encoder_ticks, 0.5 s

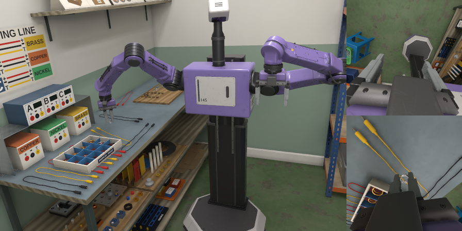R joints 132 13 -75 116 74 -64 43, 196 -609 94, -1 0 -100, -67 74 0, 20. L joints 152 77 66 130 0 -141 111, 317 280 302, 0 0 -100, 0 -100 0, 94. Torso joints 712. Base. Camera 1465 371 714, -85 -38 -37, -38 92 -8
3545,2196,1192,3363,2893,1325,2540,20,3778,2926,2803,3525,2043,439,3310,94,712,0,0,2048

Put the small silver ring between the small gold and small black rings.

3472,2118,1320,3198,2899,1262,2917,0,3777,2927,2803,3525,2042,440,3310,94,712,0,0,2048
